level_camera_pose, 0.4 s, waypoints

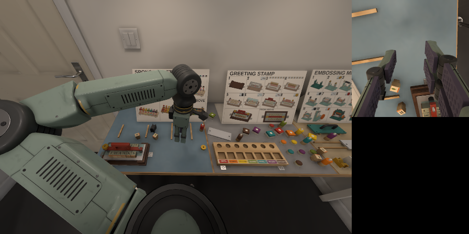R 23 405 293, -1 100 0, -19 0 -98, 38. Base. Head 0 46. Camera 539, 0 72 70, 100 0 0
R506601323499600500481500402038 B500500500 E500500

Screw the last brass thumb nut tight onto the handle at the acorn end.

R530608325500600500504500400038
